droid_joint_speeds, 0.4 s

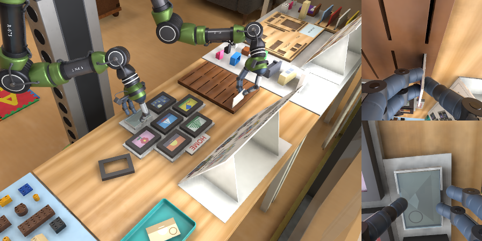R joints -44 -23 128 -28 -77 -134, 314 -62 41, -1 0 -100, -100 4 1, 42, tips 0 -27 146, 12 39 147, -12 25 148. L joints 27 14 86 -134 77 -18, 565 305 59, -3 -57 -82, 100 -5 0, 0, tips 0 8 144, 12 -5 146, -12 -6 146. Torso joints 592. Base. Camera 924 -625 839, -41 57 -71, 79 61 4

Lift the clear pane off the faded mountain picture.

[0.35, 0.11, 0.09, 0.12, -0.09, -0.28, 0.79, 0.000, 0.000, 0.000, 0.000, 0.000, 0.000, 0.000, 0.000, 0.000, -0.01, 0.03, 0.20, -0.03, 0.16, 0.17, 1.00, 0.000, 0.002, 0.003, 0.000, 0.000, 0.000, 0.000, 0.003, -0.001, 0.000, 0.000, 0.000, 0.000]
